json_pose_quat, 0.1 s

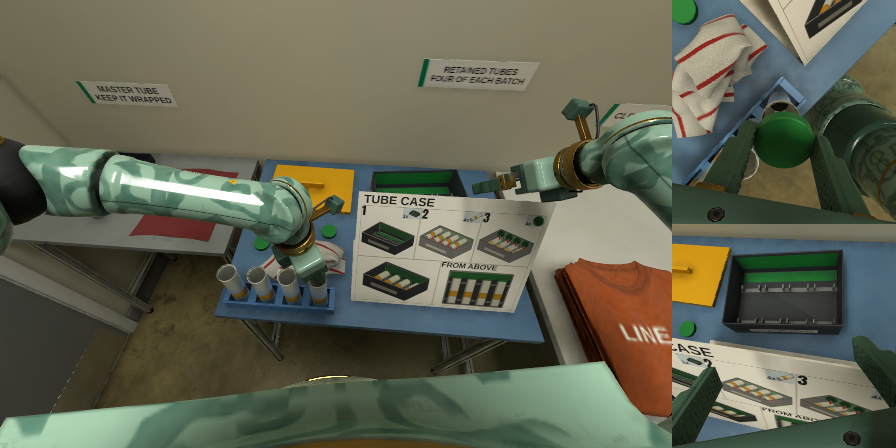R 441 -360 333, 57 14 -81, 20 -98 -2, 110. L 351 19 217, 7 -17 -98, -93 -37 0, 46. Base. Camera 96 -6 716, 58 -5 -81, -8 -100 0
{"right": {"position": [0.441, -0.360, 0.333], "rotation": [0.043, -0.947, -0.093, -0.305], "gripper": 0.110}, "left": {"position": [0.351, 0.019, 0.217], "rotation": [0.051, 0.824, -0.559, 0.076], "gripper": 0.046}, "base": [0.000, 0.000, 0.000]}

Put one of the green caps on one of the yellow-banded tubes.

{"right": {"position": [0.441, -0.361, 0.333]}, "left": {"position": [0.351, 0.020, 0.208], "gripper": 0.036}}
